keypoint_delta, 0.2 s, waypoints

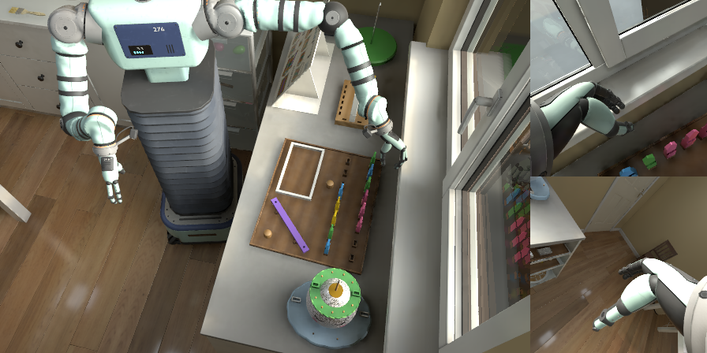R -457 1112 652, 0 100 0, 3 0 -100, 81, tips 13 -10 103, 18 89 104, 3 90 105. L 368 1202 773, -11 91 -41, -96 1 27, 27, tips 13 -19 105, 18 -59 105, 4 -59 105. Base. Camera 1405, -2 85 52, 100 3 0

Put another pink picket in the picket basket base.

R500500500t500500500 L475523464490493492498494489t500501500i500500500m500500500 B500500500
